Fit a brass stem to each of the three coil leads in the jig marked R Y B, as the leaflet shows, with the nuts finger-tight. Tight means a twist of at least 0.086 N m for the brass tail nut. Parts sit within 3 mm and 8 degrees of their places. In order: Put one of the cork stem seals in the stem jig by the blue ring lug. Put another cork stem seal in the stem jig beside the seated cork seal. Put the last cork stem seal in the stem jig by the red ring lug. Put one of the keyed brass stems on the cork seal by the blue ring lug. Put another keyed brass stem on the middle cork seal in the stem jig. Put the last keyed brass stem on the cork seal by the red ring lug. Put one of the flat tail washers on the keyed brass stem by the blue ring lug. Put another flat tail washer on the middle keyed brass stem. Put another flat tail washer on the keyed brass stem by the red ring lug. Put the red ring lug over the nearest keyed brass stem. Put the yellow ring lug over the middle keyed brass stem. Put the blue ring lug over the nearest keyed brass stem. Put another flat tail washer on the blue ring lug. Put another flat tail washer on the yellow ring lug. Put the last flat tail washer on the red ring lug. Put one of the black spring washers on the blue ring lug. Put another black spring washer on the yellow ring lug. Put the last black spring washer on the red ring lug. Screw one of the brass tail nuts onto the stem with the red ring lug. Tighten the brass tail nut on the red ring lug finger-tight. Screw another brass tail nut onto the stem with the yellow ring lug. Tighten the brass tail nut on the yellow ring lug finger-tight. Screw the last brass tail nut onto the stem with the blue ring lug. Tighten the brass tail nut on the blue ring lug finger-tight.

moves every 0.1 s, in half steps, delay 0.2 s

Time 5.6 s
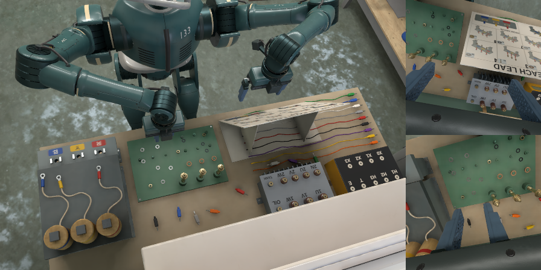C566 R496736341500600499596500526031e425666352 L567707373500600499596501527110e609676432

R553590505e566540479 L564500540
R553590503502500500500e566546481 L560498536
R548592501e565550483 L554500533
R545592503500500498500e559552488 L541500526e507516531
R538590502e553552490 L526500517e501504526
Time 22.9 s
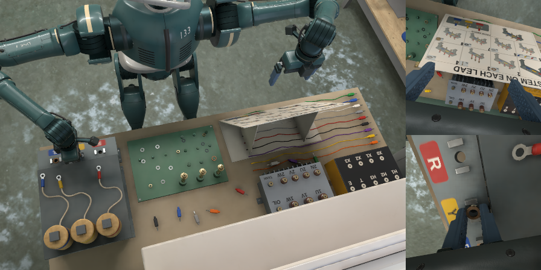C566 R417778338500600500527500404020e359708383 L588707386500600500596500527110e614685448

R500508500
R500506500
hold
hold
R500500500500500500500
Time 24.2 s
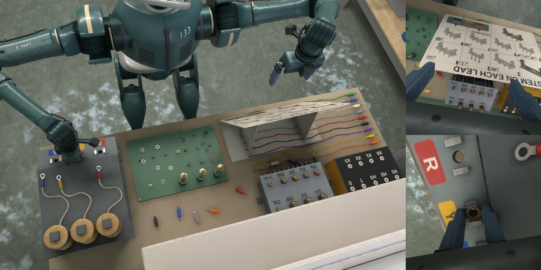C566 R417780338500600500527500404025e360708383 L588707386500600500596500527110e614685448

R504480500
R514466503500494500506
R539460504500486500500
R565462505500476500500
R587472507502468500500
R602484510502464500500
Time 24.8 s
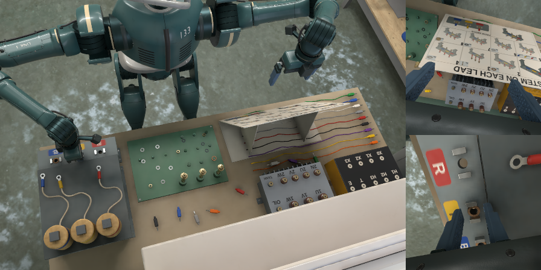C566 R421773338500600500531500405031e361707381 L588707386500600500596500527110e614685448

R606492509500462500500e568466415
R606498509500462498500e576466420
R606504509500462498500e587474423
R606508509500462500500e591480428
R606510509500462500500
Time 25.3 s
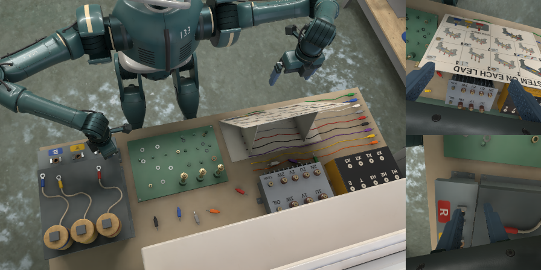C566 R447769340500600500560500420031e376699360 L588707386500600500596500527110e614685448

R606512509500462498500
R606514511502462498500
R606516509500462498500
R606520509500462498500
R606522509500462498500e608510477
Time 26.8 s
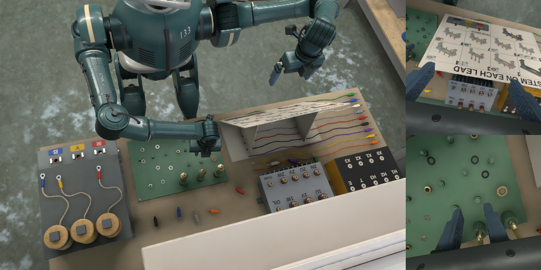C566 R531786348500600500599500512031e459710343 L588707386500600500596500527110e614685448

R526536497498490498500
R508526497498496498500
hold
R500504498
hold
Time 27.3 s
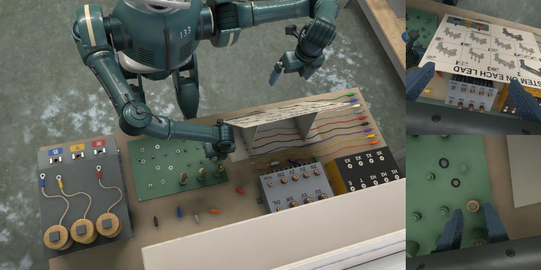C566 R543796349500600500596500527031e472719350 L588707386500600500596500527110e614685448

hold
R498510498
R498520496
R498522496
R500518500
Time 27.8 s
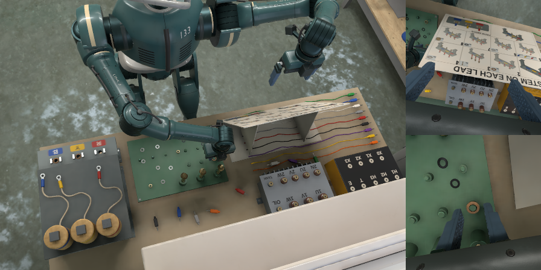C566 R543798349500600500596500527031e472719350 L588707386500600500596500527110e614685448

R500512502
R500506500
hold
hold
R500500500500500500485
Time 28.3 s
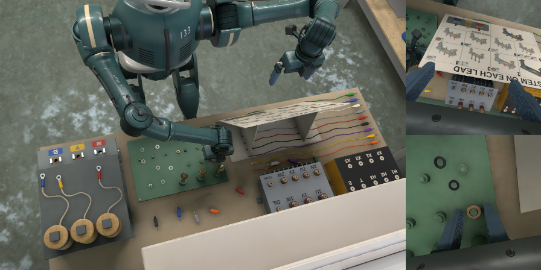C566 R542802348500600500596500527031e472722351 L588707386500600500596500527110e614685448

hold
hold
hold
R500498500
R496482500500502500494
R486464499500506500500
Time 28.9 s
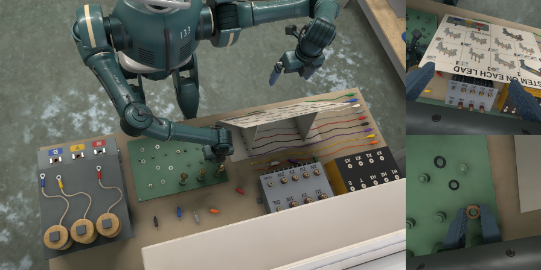C566 R542802348500600500596500527020e472722351 L588707386500600500596500527110e614685448

R459450496500516500500
R433446497500528500500
R415448495500536500500e419448460 Le500500502
R409456495502538502500e416452466 Le500500502
R405462496502538502500
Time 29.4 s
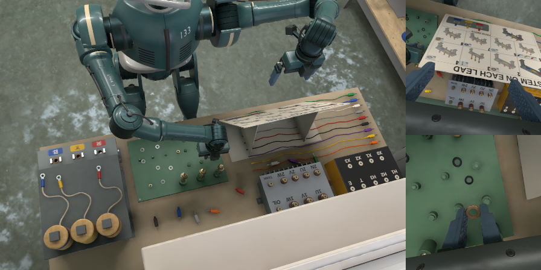C566 R535792348501600499599499516020e463714345 L588707386500600500596500527110e614685448

R405466496502540502500
R405470496500540502500
R405472496500540502500
R405474494500540502500
R407476494500540502500
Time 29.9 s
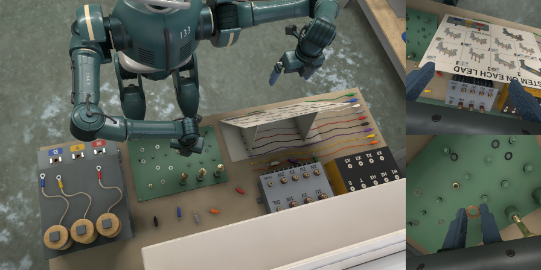C566 R510782347501600500598499480020e439704339 L588707386500600500596500527110e614685448

R405478494502538502500
R407478496502538502500e405480518
R407480496500540502500e404480524
R407482496500540502500e407484532
R407482494500538502500
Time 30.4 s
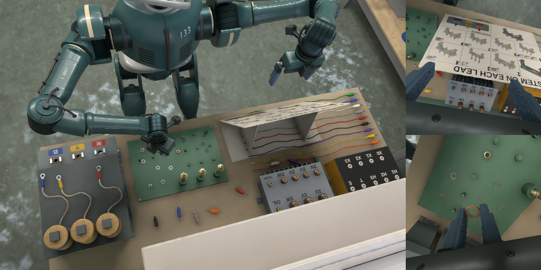C566 R485775345501600500585500447020e414698340 L588707386500600500596500527110e614685448

R407484496500538502500
R407486496500540500500
R407488496500540500500
R407490494500538502500
R409494493500538502500
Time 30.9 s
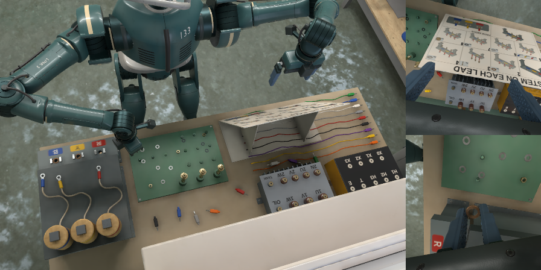C566 R461771344501600500560499420020e388697351 L588707386500600500596500527110e614685448

R417502496500536502500e434516565
R429508497500530502500e448514558
R453516497500518502500
R478520498500508500500
R494514499
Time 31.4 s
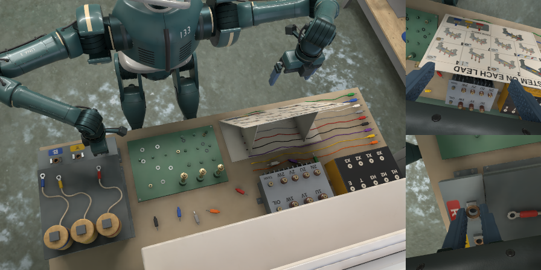C566 R437771343500600500529500404020e367702370 L588707386500600500596500527110e614685448

hold
hold
hold
R500508500
R500516500
R500518500
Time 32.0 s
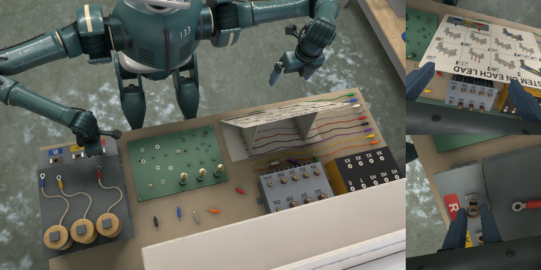C566 R435773343500600500527500404020e367703371 L588707386500600500596500527110e614685448

R500518498
R500516500
R500514500
R500512500
R500512500
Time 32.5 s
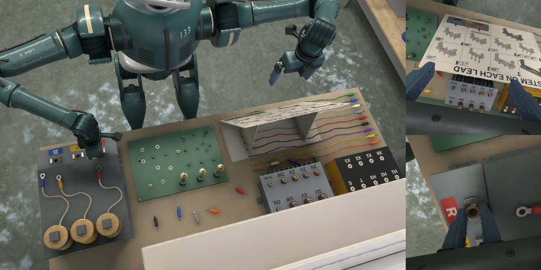C566 R435777343500600500527500404020e367704370 L588707386500600500596500527110e614685448

R500508500
R500504500
hold
hold
R500500500
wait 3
R500500500500500500510
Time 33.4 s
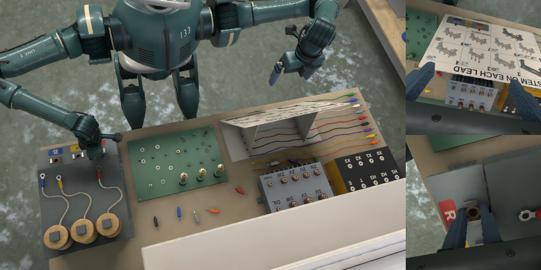C566 R435779343500600500527500404020e368704370 L588707386500600500596500527110e614685448

R500500500500500500505
hold
hold
R500494500
R502480500
R514466497500496500507
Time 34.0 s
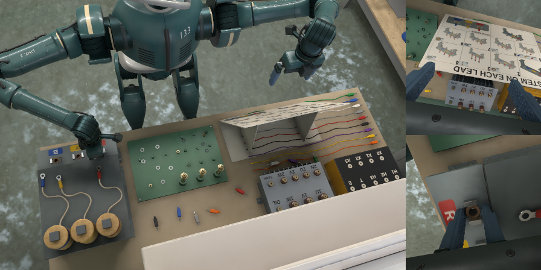C566 R435779343500600500527500404025e368704370 L588707386500600500596500527110e614685448

R535458492500488500500
R561456484500480500500
R580460480500474502500
R592468476500470500500e583466429
R598478476502466500500e590468432
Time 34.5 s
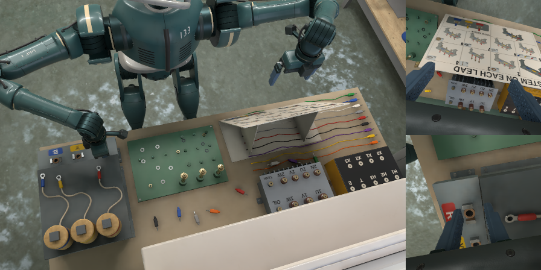C566 R442771341500600500535499406032e372701364 L588707386500600500596500527110e614685448

R600482476500466500500e592476440
R600488476500466498500e593486448
R602492475500466498500e592490456
R602494473500466498500
R602498475500466500500
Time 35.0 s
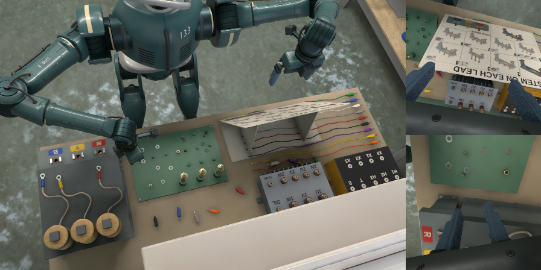C566 R468765335500600500561500421032e396693348 L588707386500600500596500527110e614685448

R600500476500468500500
R600506476500468498500
R598510474500468498500
R588516477498470498500
R574522480498474498500
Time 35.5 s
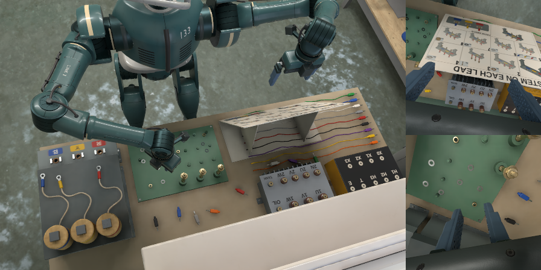C566 R495764328500600501582501443032e423695340 L588707386500600500596500527110e614685448

R553526485498482498500
R527526491500490498500
R510520497
R500510498
R500504498498500500500
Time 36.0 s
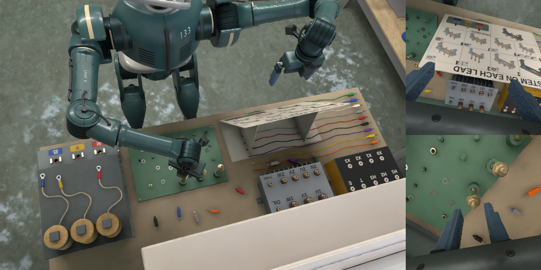C566 R512770324500600500592500461032e440701339 L588707386500600500596500527110e614685448

hold
R500500500
R498504500500502500500
R498516500500506500500
R498526500500508500500
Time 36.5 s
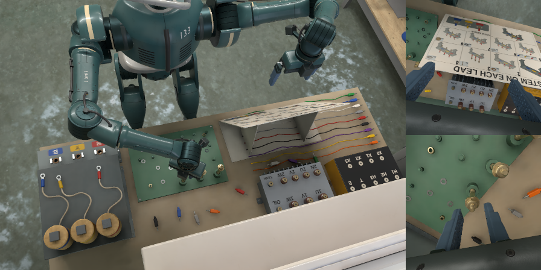C566 R512771323500600500592500461032e441701339 L588707386500600500596500527110e614685448

R498528500500508500500
R498524500
R500520500
R500514500
R500508500e504494502
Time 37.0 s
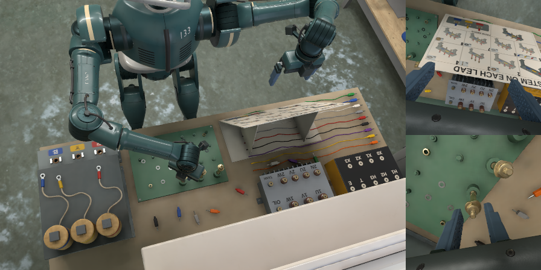C566 R512777323500600500590500457032e441704339 L588707386500600500596500527110e614685448

Re502496500
hold
hold
hold
R502500500500500500477
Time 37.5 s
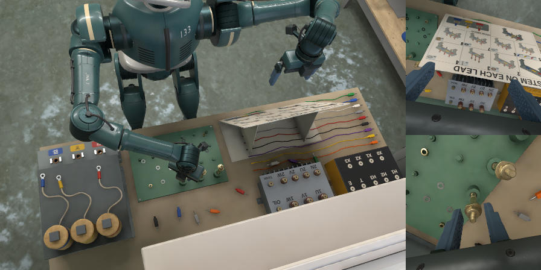C566 R512779323500600500590500457032e441704339 L588706386500600500596500527110e614684448

hold
R500500500
hold
hold
hold
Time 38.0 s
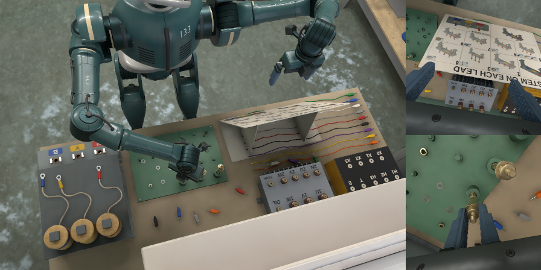C566 R512779323500600500590500457017e441705339 L588707386500600500596500527110e614685448

R500494500
R500478500
R498456500
R490438501500502500500
R476432500500506500500
R450432503500512502500
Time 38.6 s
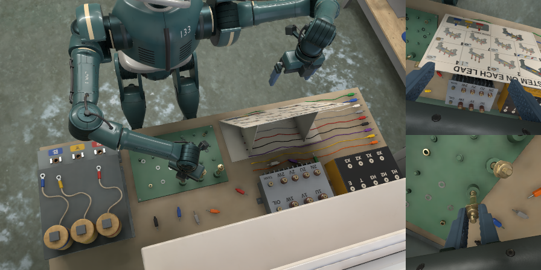C566 R512775323500600500590500457016e441702339 L588707386500600500596500527110e614685448

R426438506500516500500
R410446507502518500500e411462511
R404456508502520502500
R401462510500522502500
R398466508500522502500
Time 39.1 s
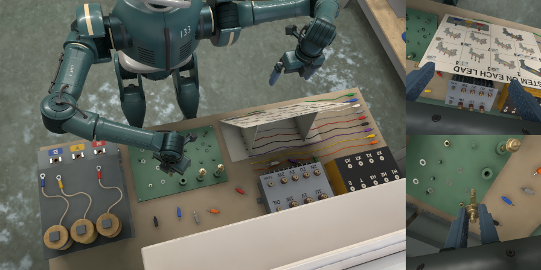C566 R495757325501600500584499445016e419691341 L588707386500600500596500527110e614685448

R396470509502522500500
R396474509502522500500
R396478509500522502500e408498546
R396480509500522502500e413500551
R394480509500524502500e413508557
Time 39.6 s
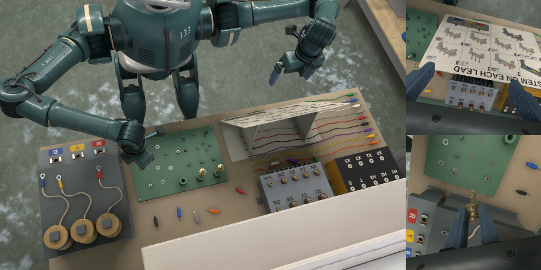C566 R470749327501600500572499431016e398689348 L588707386500600500596500527110e614685448

R394482509500524502500e418518561
R394486507500522502500e422524564
R394488507500522500500e429528568
R394490509500524500500
R392494509500524502500
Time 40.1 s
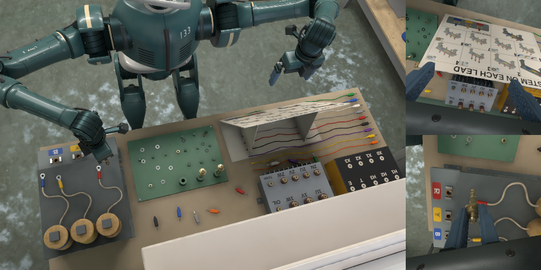C566 R443744329500600500557499418016e376692363 L588707386500600500596500527110e614685448

R394498507500522502500
R394502507502522502500
R398508508500522502500
R410516507500520500500
R432526505500514500500
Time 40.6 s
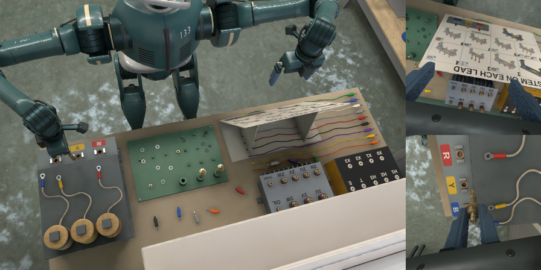C566 R415743332500600500538500408016e361703382 L588707386500600500596500527110e614685448

R456532503500510502500
R480530500
R496522500
R500512500
hold
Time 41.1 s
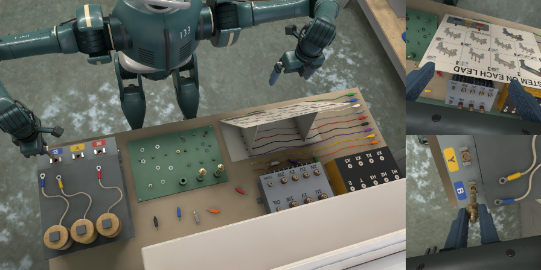C566 R399750333500600500527500404016e356710393 L588707386500600500596500527110e614685448

hold
R502506500
R502512500
R502516500
R502514500
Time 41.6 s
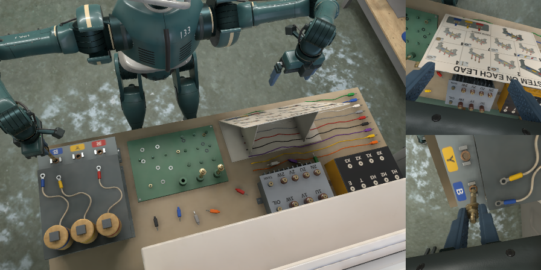C566 R399752333500600500527500404016e356710393 L588707386500600500596500527110e614685448

R500514500
R500516500
R500526500
R500536500
R500548500
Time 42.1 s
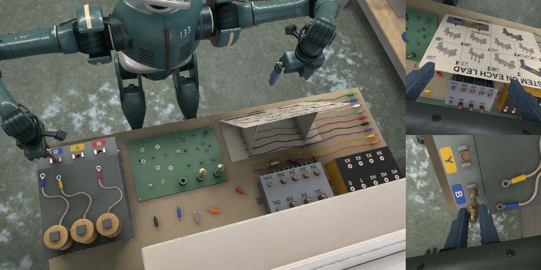C566 R399756333500600500527500404016e356710393 L588707386500600500596500527110e614685448

R500554500
R500554500
R500550500
R500540500500502498500
R500530500
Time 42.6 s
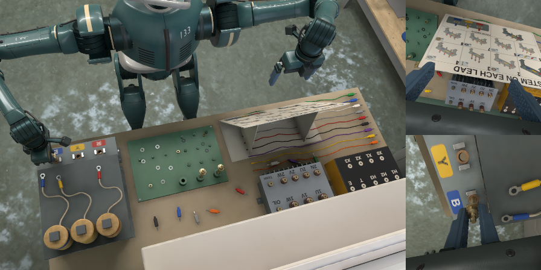C566 R399769333499600500527500404016e356711394 L588707386500600500596500527110e614685448

R500520500
R500514500
R500510500
R500510500
hold
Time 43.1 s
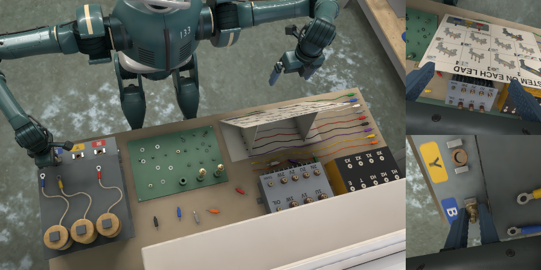C566 R399777333500600500526500403016e356711393 L588707386500600500596500527110e614685448

hold
hold
R500500500
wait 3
R500500500500500500510
R500500500500500500509
hold
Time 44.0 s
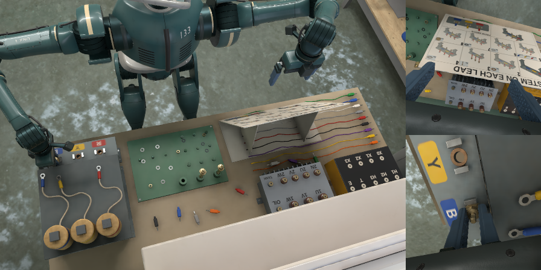C566 R399777333500600500526500403016e356711393 L588707386500600500596500527110e614685448

hold
R500494500
R500478500
R508462499500496500500
R526454499500492500500
R548456499500484500507
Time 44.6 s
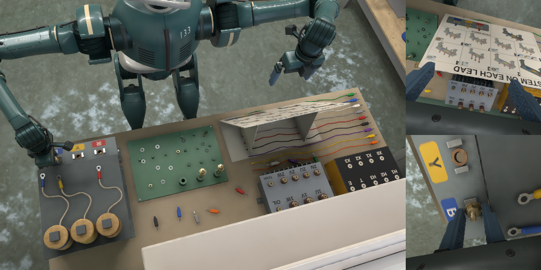C566 R399776333500600500526500403025e356711394 L588707386500600500596500527110e614685448

R576462498500474500500
R598468496500468500500
R606476495502466502500
R608482497502464500500e549466414
R610484497500462498500e556464418
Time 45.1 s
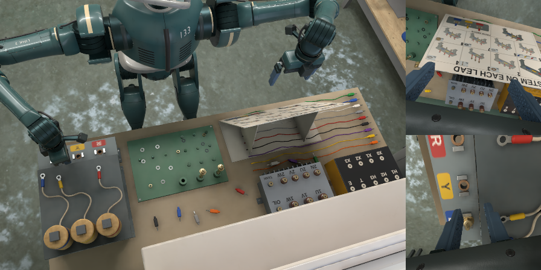C566 R415765332500600499543499410032e359707383 L588707386500600500596500527110e614685448

R610486497500462498500
R610492497500464500500
R612494496500464500500
R612494494500464498500
R612496496500464498500e592480438
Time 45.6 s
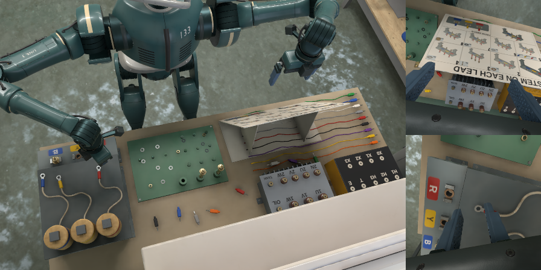C566 R447761331499600500573501432032e380698357 L588707386500600500596500527110e614685448

R612498496500462498500e597480446
R612500494500462498500
R612502496500464498500
R610504497500464500500
R612506496500462500500
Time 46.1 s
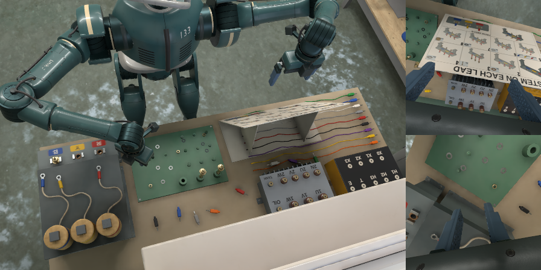C566 R474760330500600500590500457032e401695345 L588707386500600500596500527110e614685448

R612508494500462498500
R610510495500464498500
R608514495498464498500
R606518495498464498500e607512507
R600524496500466498500
